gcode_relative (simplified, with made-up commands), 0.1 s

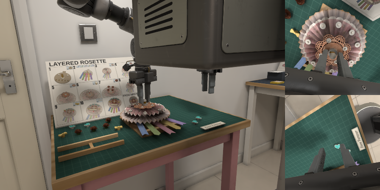R 378 -246 122, 0 0 -100, -97 23 0, 38. L 481 -3 94, 0 0 -100, 28 -96 0, 24. Base. Camera -167 301 279, 89 -41 -22, -43 -90 -5

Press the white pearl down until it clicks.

T2 G91 G1 X-0.3 Y-0.1 Z5.1
